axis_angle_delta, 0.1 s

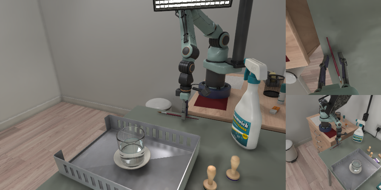R 292 217 17, 0 0 -100, 65 76 0, 28. Camera 632 846 412, -23 -89 -39, -96 27 -5

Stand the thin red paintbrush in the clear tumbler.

position: -0.1 -0.1 -0.2; gripper: 0.0
